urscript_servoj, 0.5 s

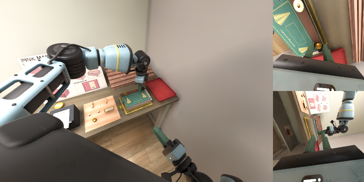R joints 73 46 -98 130 -63 -35 13, 373 4 90, 56 83 -1, -1 1 100, 22. L joints 122 24 -106 71 -83 77 145, 618 169 76, 0 0 -100, 99 17 0, 29. Torso joints 373. Base. Head 22 47. Camera 200 30 515, 63 25 -73, 37 -93 0
servoj([1.2770, 0.8013, -1.7083, 2.2704, -1.0962, -0.6112, 0.2278]) # right
rq_move(205) # right
servoj([2.1293, 0.4197, -1.8471, 1.2331, -1.4496, 1.3404, 2.5313]) # left
rq_move(188) # left
set_torso([0.373])
set_base([0.000, 0.000, 0.0000])
set_head([0.3821, 0.8200])

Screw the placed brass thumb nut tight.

servoj([1.2753, 0.8009, -1.7081, 2.2682, -1.0990, -0.6104, 0.2304]) # right
servoj([2.1133, 0.4248, -1.8220, 1.2341, -1.4674, 1.3515, 1.4514]) # left
rq_move(255) # left
set_base([0.000, 0.000, 0.0001])
set_head([0.3800, 0.8198])
